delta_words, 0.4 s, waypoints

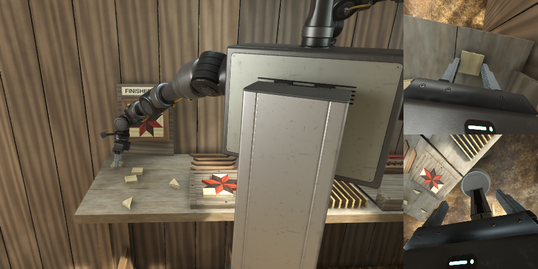R 368 201 925, 0 100 0, 89 0 -47, 110. L -397 631 1287, -22 97 0, 0 0 100, 50. Base. Camera 654, 1 35 94, 100 -2 0

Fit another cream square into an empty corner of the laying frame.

R right 1 L left 1 up 1 tipaway 0 close 12 B500500500
